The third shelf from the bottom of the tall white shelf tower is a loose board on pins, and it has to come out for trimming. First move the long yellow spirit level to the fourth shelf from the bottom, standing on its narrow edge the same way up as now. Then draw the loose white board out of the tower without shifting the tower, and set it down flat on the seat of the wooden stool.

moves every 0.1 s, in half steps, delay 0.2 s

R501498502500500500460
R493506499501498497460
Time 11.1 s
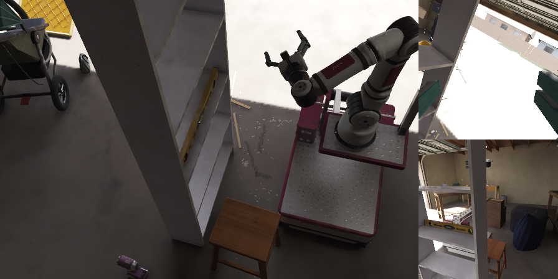C557 R538774525482507598587455519120e627745497

R478518498501492493460
R460534497500486488472
R443552495502480483500
R430564493502476478500
R423570492503474476500
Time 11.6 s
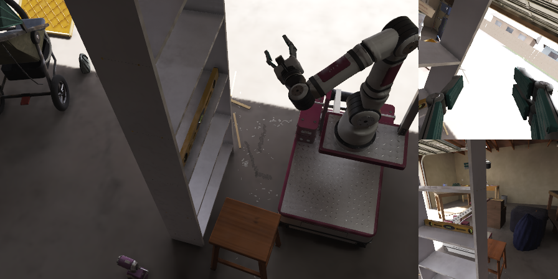C557 R530782524473508596581448527070e621744497

R423570492501472477500
R424570491501470477500
R430570493501470477500
R428570494498470476500
R429570496496470477500
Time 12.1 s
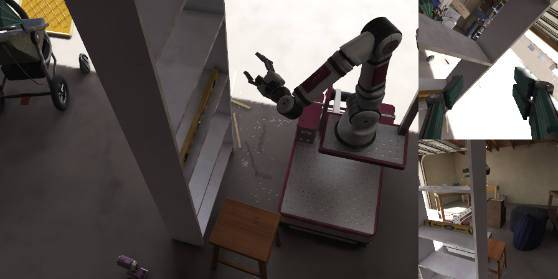C557 R510802522453514587559431543070e606745498

R432568497496470477500
R435568497496470477500
R436568496496470477500
R439568497495470478500
R442566498496470480500e457512521
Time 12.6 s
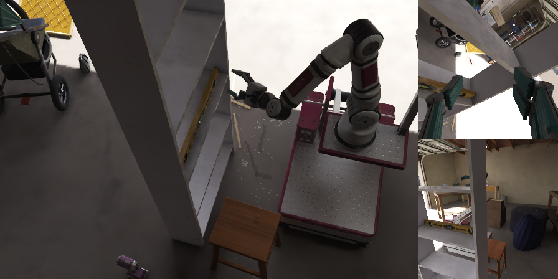C557 R491822520436529572529423557070e593747499

R444566501496470480500
R445566503493470479500
R448564501491468480500
R453562506492468482500
R454560507490468482500
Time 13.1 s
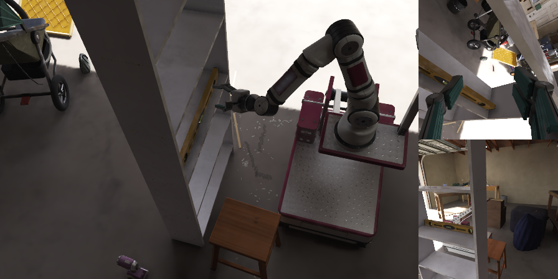C557 R475841520427546551497424564070e581751505

R456562508490468482500
R462560510490468482500e462524546
R467558511489468483500
R471556514488468486500
R475556516488466486500
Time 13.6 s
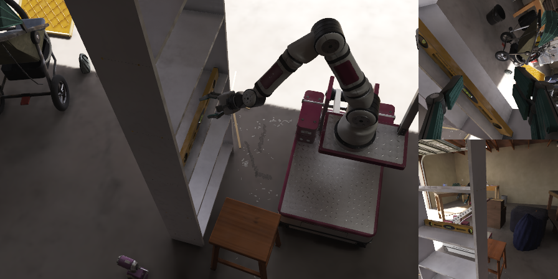C557 R464858521425561525466432565070e571757515

R482554517489466488500
R487550521490466490500e486550611
R492548523488466491500e495558624
R498544526487466493500
R505540529486466496500
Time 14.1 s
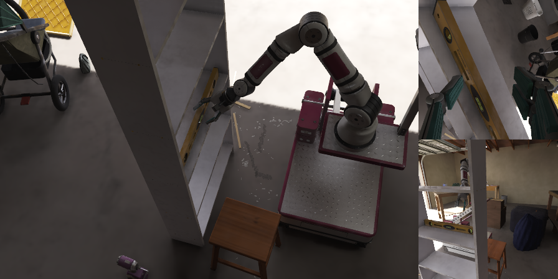C557 R460874525430571495440444557070e565769539

R511538533487464498500
R519534535488464500500e523570599
R527530536489464501500e527566586
R534526536489464506500e530560575
R539522538490466508500e529550561
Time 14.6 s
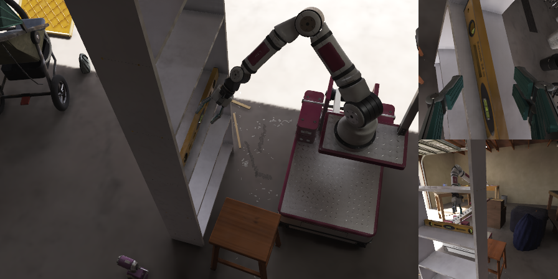C557 R463884533438571466422451540070e569786565

R536516533492472507500e521536543
R527508524496480505500e515524526
R517504514497488504500e508514514
R508500507498494501500
R503498501
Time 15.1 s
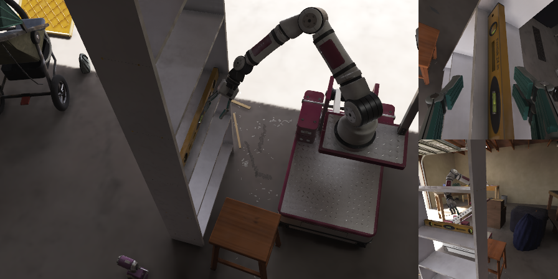C557 R470889541444565449418448525070e574794575

hold
hold
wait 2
R502494499
hold
hold
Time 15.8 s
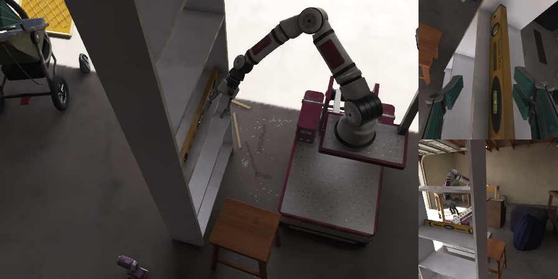C557 R471889541445565448418449524070e574794575

R501498502
R487504505498500496500
R467514511498500492500e452506472
R446526518496500489500e421514452
R429532525496502484500e403532444
R427538524495502478500e398550440
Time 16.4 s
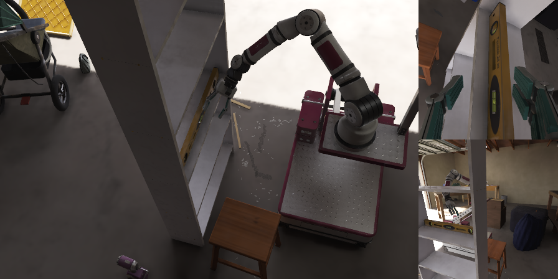C557 R466891543447566447415453525070e564796570

R437544519493502474500e399566437
R457546513491500471500e410576440
R474546507491500466500e425584448
R486544503492502468500e440588458
R493540499492502470500
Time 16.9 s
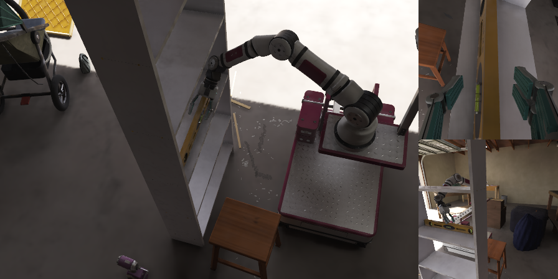C557 R450904548464573442407476527070e539815554

R496530502494500476500
R498522501496500484500
R502512499498500492500
hold
hold
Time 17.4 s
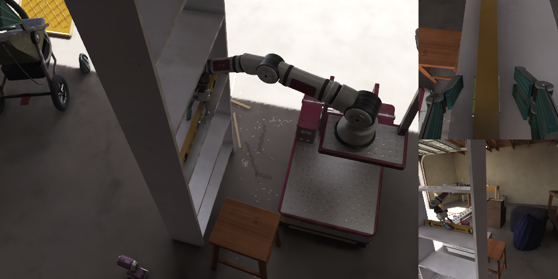C557 R448913548481576437404500528070e532834549

hold
hold
hold
R501496502
hold
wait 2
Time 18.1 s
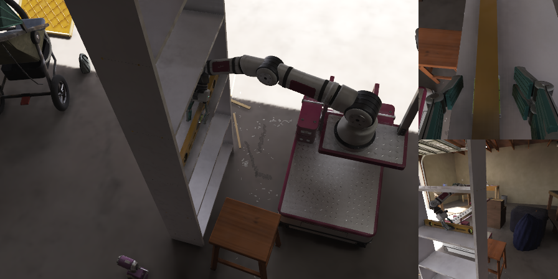C557 R448913549482576437404500528070e532835549

R503496501500500500460
R503496501500500500460
R502496499500500500460
R502496499500500500460
R502496499500500500465
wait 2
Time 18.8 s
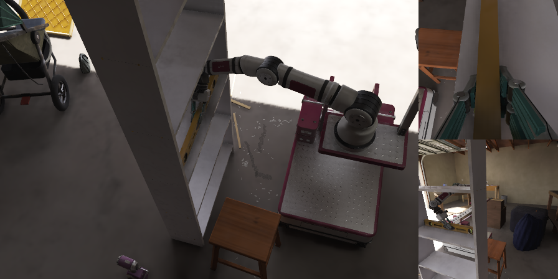C557 R448913549482576437404501528024e532835549

hold
R504488500
R512474498
R530466492
R559474486
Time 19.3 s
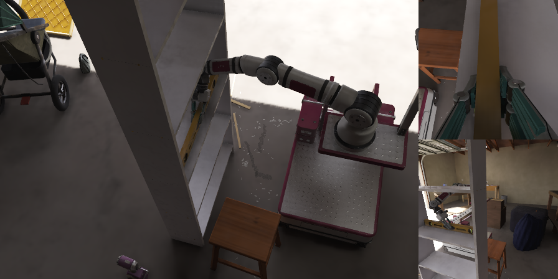C557 R449912548482576437404501529024e532831549

R582482480500500500500
R597486476
R601484472
R601476472
R589456476
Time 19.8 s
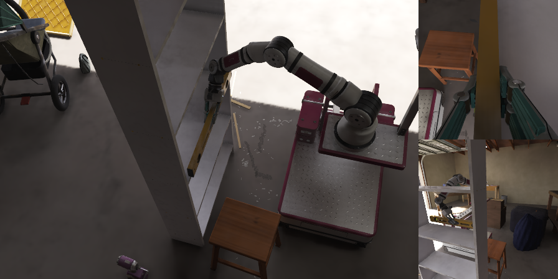C557 R470908542480576438404500529024e542804550

R572430481
R546408488
R522392495
R506388499
R501388502
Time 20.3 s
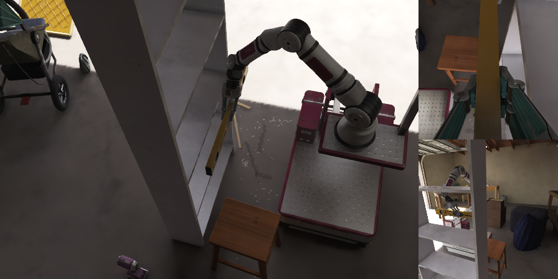C557 R486890537481576438404500529024e554782546

R499390503498500501500e535454481
R499386503e536458482
R499388503e532462480
R500388500
R501390502
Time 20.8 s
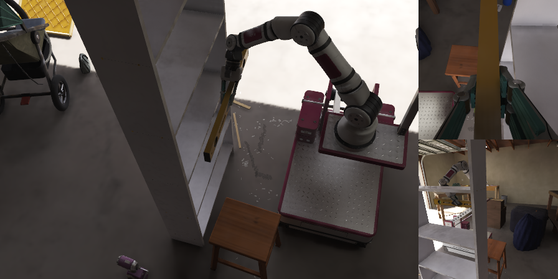C557 R485861538481576437404500529024e563770539

R501398502
R501412502
R501434502
R503458501
R503480501
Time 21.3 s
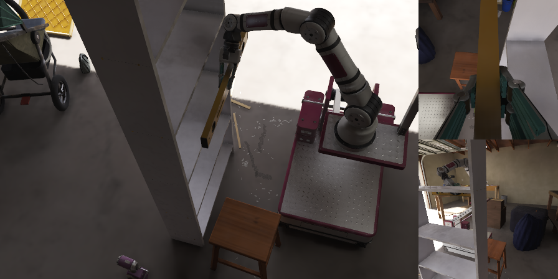C557 R485837538481576437404500529024e569763534

hold
hold
hold
hold
hold
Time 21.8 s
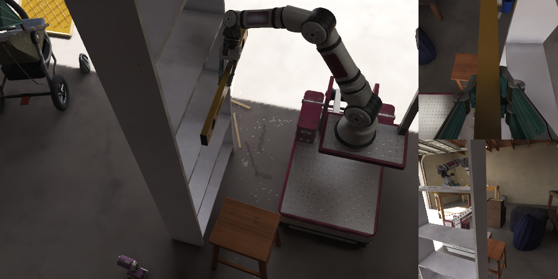C557 R485836538481575437404500529024e569763534

R502492504
R503482505e499488498
R504468507e497470495
R506454506e498456496
R505442504e502450499
R504442503e504450503
R504446503e504452507
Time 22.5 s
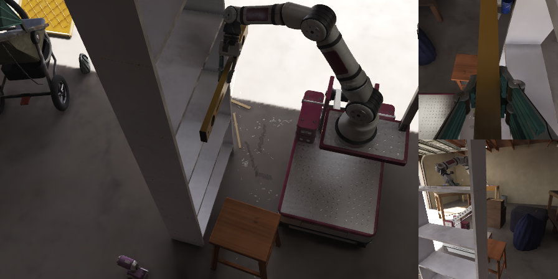C557 R486829540481575437404500529024e569755533

R504452503e506454511
R503452501e507454512
R502452499e507454512
R502454499e507454512
R501454497e507456512
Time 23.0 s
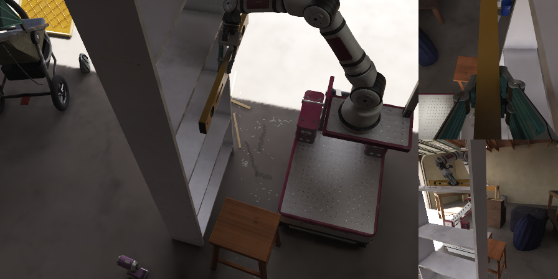C557 R486816540481576437404500529024e570742536

R503456496e507456512
R501464493e505458513
R500482491e500476504
Re498494496
hold
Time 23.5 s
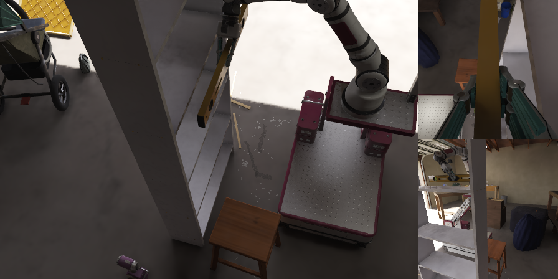C557 R485807539481576437404500529024e571732539

R504492503
hold
hold
hold
R503494501
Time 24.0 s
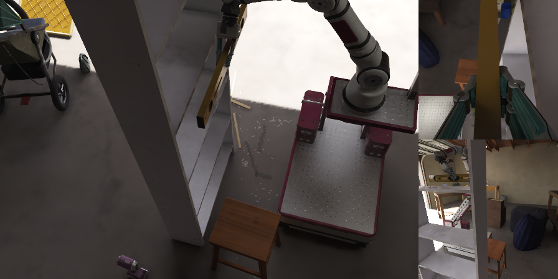C557 R485807538481576437404500529024e571732538

hold
hold
R489494504
R471496509
R450500516
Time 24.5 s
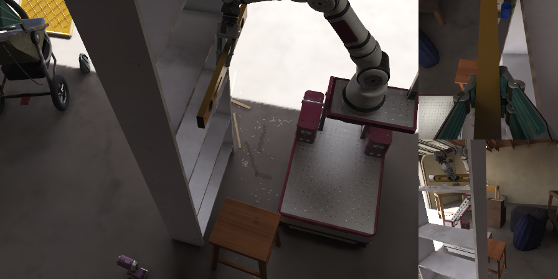C557 R485807538481576437404500529024e570733539

R435502522
R428502524
R427502524499502503500
R424502524
R426504523
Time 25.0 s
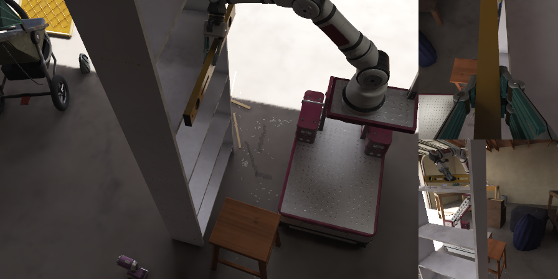C557 R468808543482576437404501528024e555746544

R435508520
R449510515
R471512509
R489514506
R500512500
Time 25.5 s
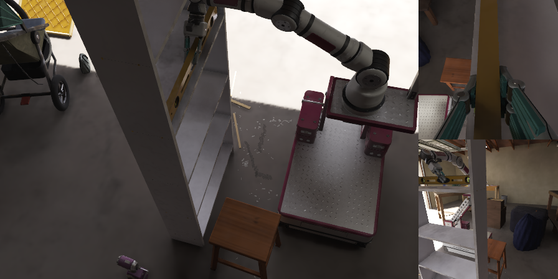C557 R451812549481575437404500529024e542766551

R502510499
R502504499
hold
hold
hold
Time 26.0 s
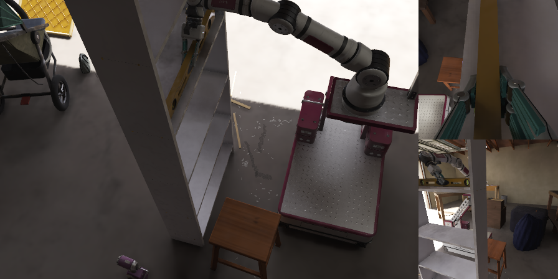C557 R450815549481576437404500529024e542767551

hold
hold
R503502501498502501540
R503502501498502501540
R502500499500500500540
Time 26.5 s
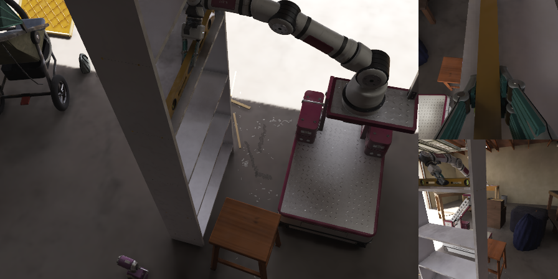C557 R450815549481576437404500529024e542767551

R502496499500500500524
hold
hold
hold
hold
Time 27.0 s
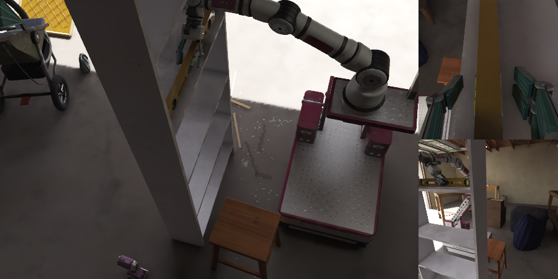C557 R450816549480575437405500530070e542767551

R504490498500500504500
R504478500504500511500
R508462498507500521500
R512452498509500529500
R519446497511500533500
R526444493512500534500
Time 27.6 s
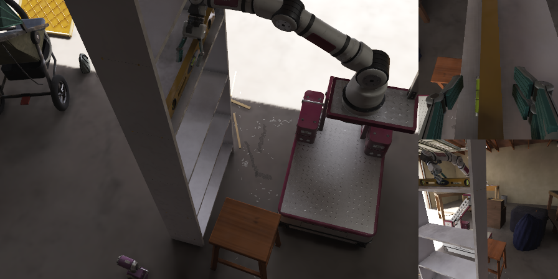C557 R451811549472574440405488530070e549755547

R547452486511500533500
R575466479509500529500
R595482470508500523500
R601496464506502515500e607430475
R582514455507510508500
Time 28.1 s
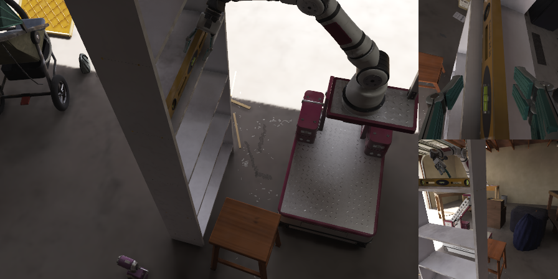C557 R463800545450568446414458528070e573731539

R552534446506522503500
R517550440508530498500
R493560442508534493500
R480564447510534492500
R476570449511536491500
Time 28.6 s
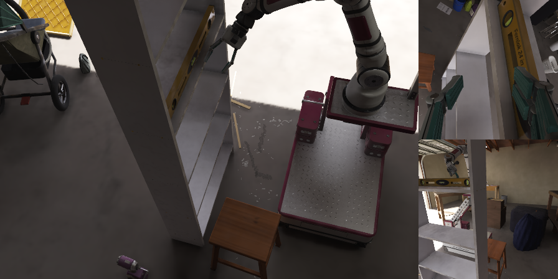C557 R478808532438568461422451539070e588723530

R477576451512536493500
R478582453515534494500
R479588457518532495500
R480594459521532497500
R484596468522530499500
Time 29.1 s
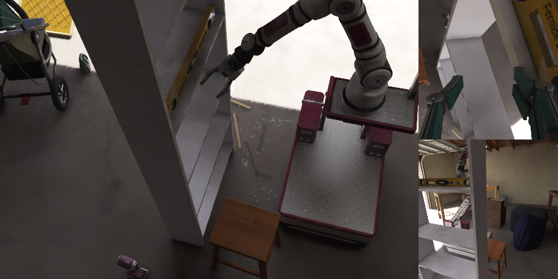C557 R472829519435575490434450556070e577728519

R487600473525526500500
R489606483527522503500
R491608491528516505500
R494608501528512510500
R499606510529508511500
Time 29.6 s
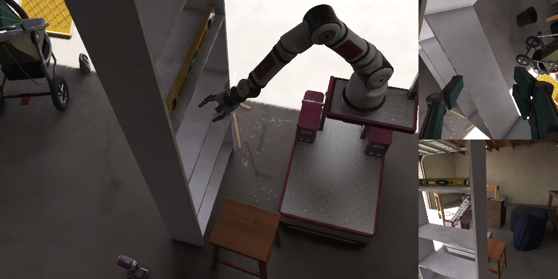C557 R468857512436574523448437558070e559744503

R502608520531504515500
R504602528530500518500
R508600535529496520500
R513598543529492523500e450634471
R513592545526490527500e457638480
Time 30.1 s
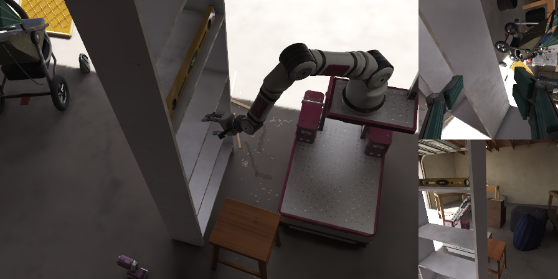C557 R468886517430556544459418540070e543773490

R515586551524488528500e466646484
R516580550522486527500e475648488
R518578554523486529500e485656497
R518572554521486530500e495654507
R519568556518486529500e504652520
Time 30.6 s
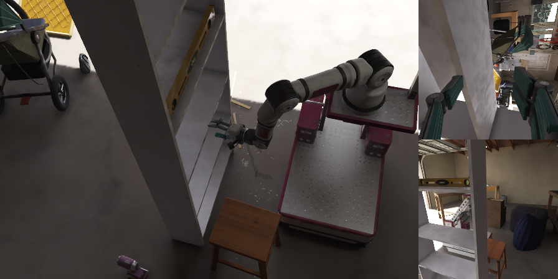C557 R472910530415526546478404516070e535811486

R517556548514488525500e510630526
R515540535511490519500e513598523
R509524520507494512500e509560516
R506510511
hold
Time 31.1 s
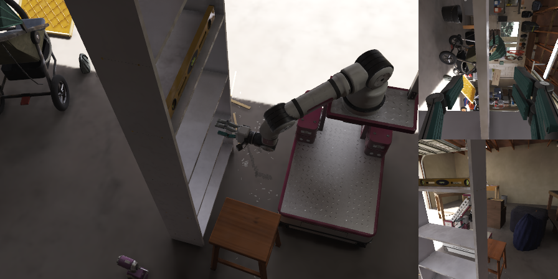C557 R476925542408501539500400501070e537841492

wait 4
R500498500
hold
R500498500
hold
hold
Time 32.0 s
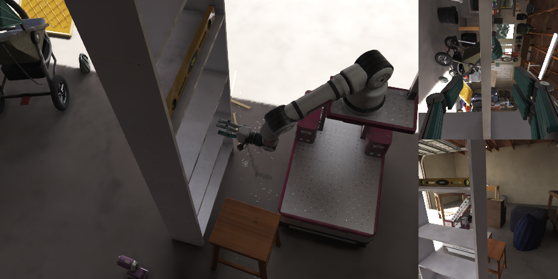C557 R476926543408499539501400500070e537842492

R487496505
R470496512
R456498520
R449498524e493506529
R447498525e492504532
R449496524e493506529
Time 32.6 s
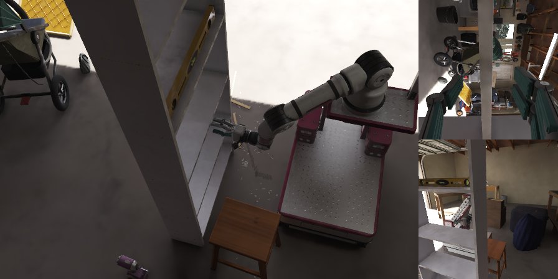C557 R467926547408499539501400500070e536843496

R455498518e495506523
R468496513
R483496507
hold
hold
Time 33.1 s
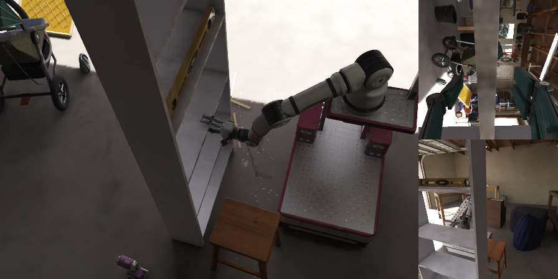C557 R456926551408499539501400500070e534845502

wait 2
R502496499500500500460
R502496499500500500460
R500496500500500500460
R501496502500500500460
R503496501500500500474
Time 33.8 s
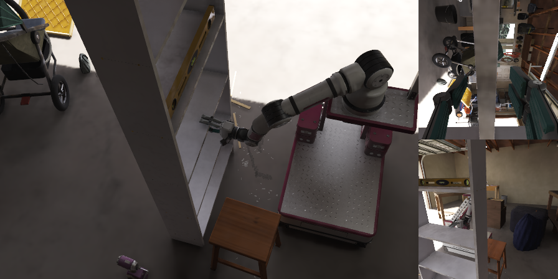C557 R456926551408500539501400500035e534844501

hold
R503492501501500502500
R504482500502500504500
R508470498503500505500
R524462494502500508500
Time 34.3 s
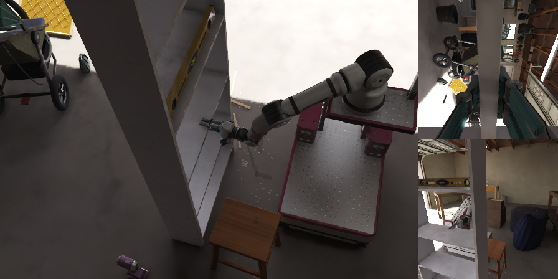C557 R456926551408500539500400500019e534844501

R539460488504500511500
R555472483e505494479
R565480480e507500480
R568484478e510506476
R571486479e512510475
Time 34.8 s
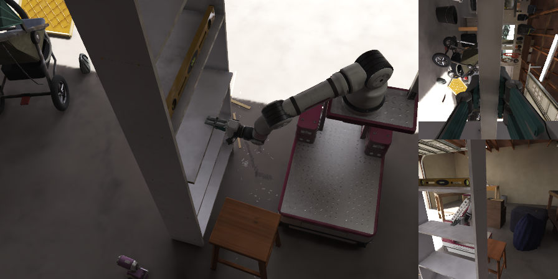C557 R467921548408500538500400500019e535838495

R568490478e512514477
R570490477e512516477
R571490479e512518477
R570492477e513520479
R573492478e516522480
